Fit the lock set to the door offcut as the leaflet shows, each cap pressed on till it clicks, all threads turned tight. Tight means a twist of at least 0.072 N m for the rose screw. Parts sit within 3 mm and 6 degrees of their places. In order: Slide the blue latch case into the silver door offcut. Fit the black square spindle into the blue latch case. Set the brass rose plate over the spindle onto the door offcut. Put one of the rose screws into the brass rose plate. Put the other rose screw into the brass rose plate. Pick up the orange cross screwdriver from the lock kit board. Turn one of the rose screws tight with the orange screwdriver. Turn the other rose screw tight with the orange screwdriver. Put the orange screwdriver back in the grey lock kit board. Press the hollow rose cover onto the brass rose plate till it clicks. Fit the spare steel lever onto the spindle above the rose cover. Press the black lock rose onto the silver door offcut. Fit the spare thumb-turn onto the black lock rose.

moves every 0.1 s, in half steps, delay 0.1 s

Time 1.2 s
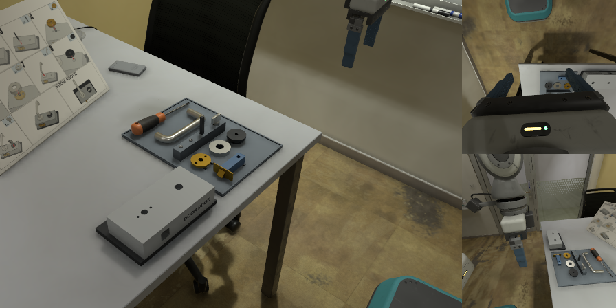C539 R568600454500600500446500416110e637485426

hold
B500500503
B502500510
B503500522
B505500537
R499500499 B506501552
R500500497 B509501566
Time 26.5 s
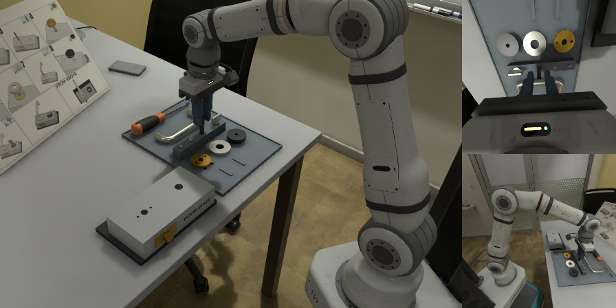C539 R490659473500600500439500421022e556568416

hold
hold
R500500500500500500478
hold
hold
hold
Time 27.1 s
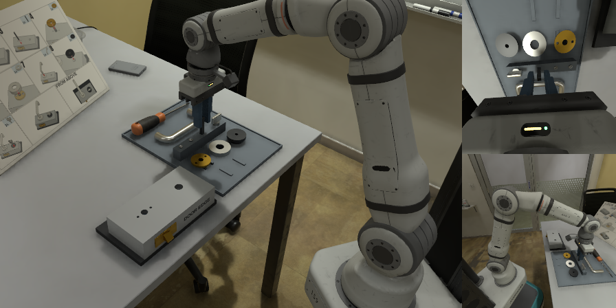C539 R490659473500600500439500421016e556568416

hold
hold
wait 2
R500488500
R500476500
R500458500
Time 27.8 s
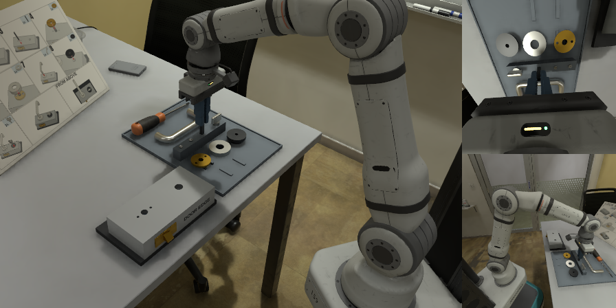C539 R490657473500600500439500421007e557567416

R500448497
R495444483
R487450461
R475460433
R470468409
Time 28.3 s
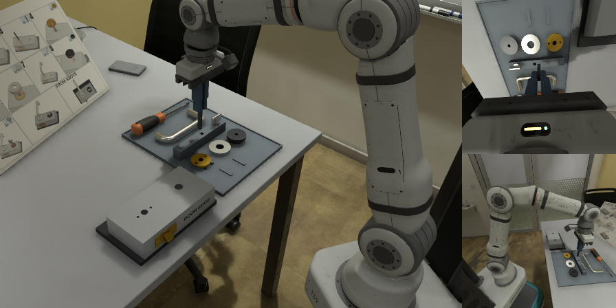C539 R488644466500600500439500421007e560565410

R465476395
R463478393
R463484393
R462488392
R464492390
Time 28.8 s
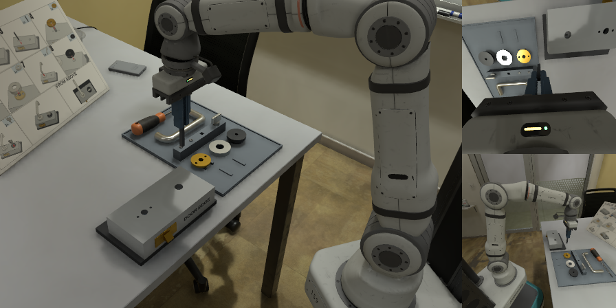C539 R480640441501600500439501421007e562563402

R464496390
R462502392
R462506392
R463512396
R468514405
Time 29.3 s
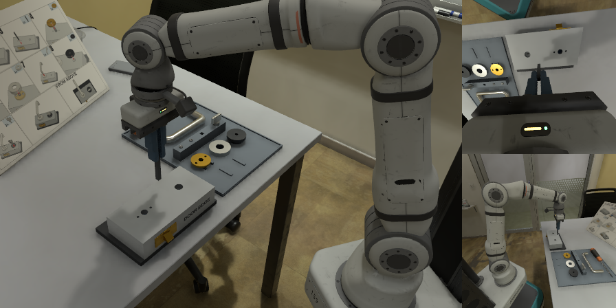C539 R471640412501600500439501421007e561563395

R477518432
R485516460
R494510484
hold
hold
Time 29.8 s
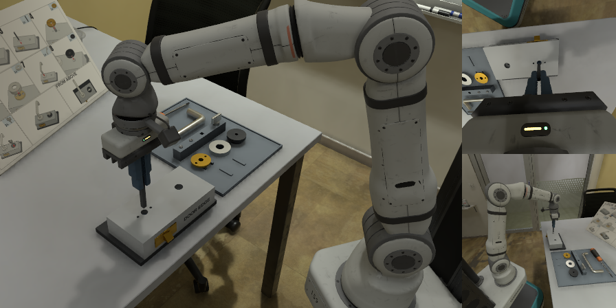C539 R467643399500600500439500421007e557563392

hold
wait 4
R500500497
R500504497
R501508499
R500510500
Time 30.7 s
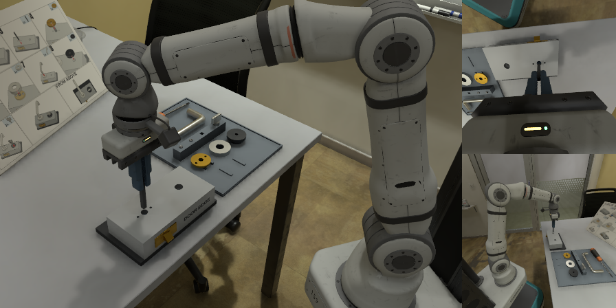C539 R467644399500600500439500421007e557563392

R500510500
R500510500
R500510500
R500510500
R500510500
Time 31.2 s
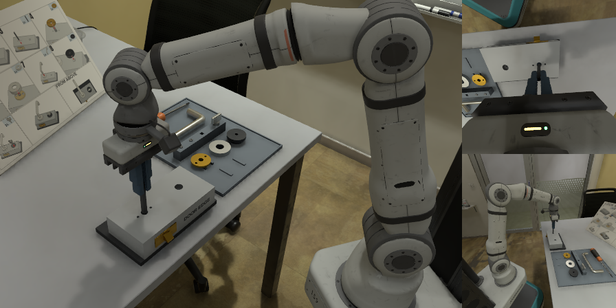C539 R467647399500600500439500421007e557564392

R500510500
R500510500
R500510500
R500510500
R500510500
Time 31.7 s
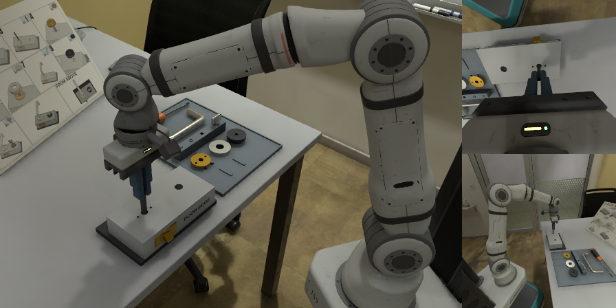C539 R467650399500600500439500421007e556564392

R500510500
R500510500
R500512500
R501512501
R501510501
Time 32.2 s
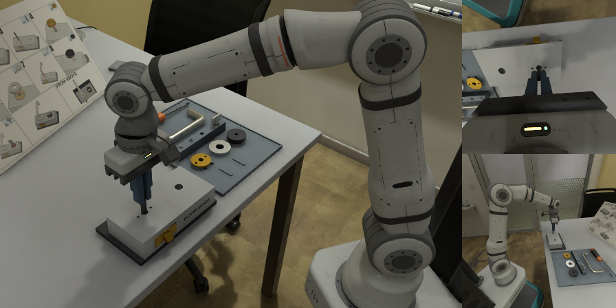C539 R467653399500600500439500421007e555564392

R500510500
R500510500
R500510500
R500510500
R500510500
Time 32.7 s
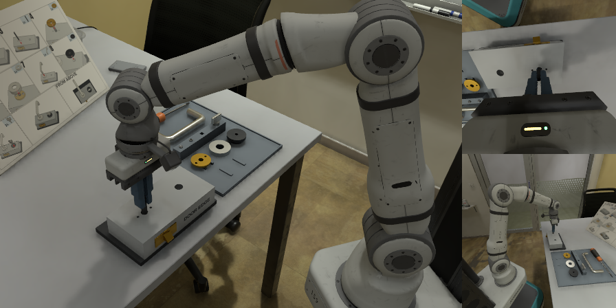C539 R467655399500600500439500421007e554564392

R500510500
R500510500
R500512500
R500508500
R500500500
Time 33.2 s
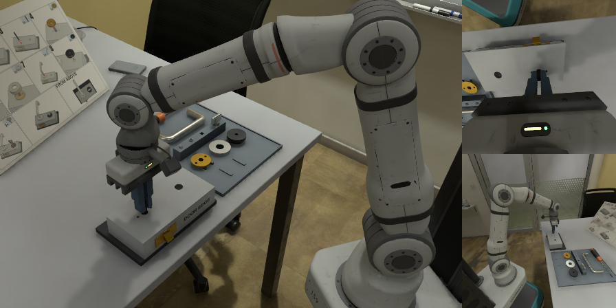C539 R467658399500600500439500421007e553565392

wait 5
R500500500500500500515
hold
hold
hold
hold
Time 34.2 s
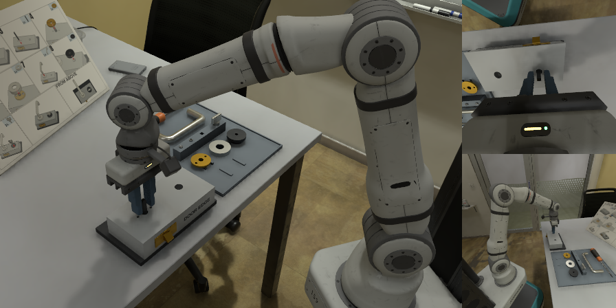C539 R467658399500600500439500421022e553565392

R500494500
R500488500
R500476500
R501468501
R508462515500494500500
